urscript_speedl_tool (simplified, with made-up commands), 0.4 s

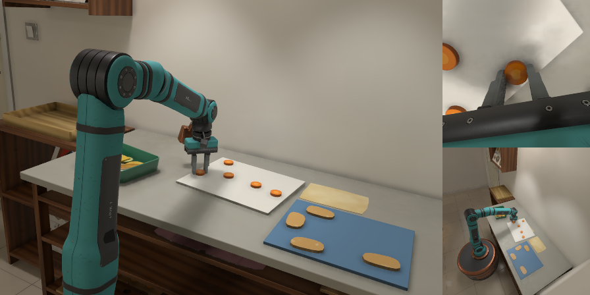R -40 575 1365, 0 100 0, -93 0 -36, 33. Camera 600, 2 33 94, 100 -7 0

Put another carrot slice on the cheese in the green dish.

speedl(in_tool([-0.006, 0.005, -0.066, 0.00, 0.01, 0.00]), a=5)
rq_move(186)
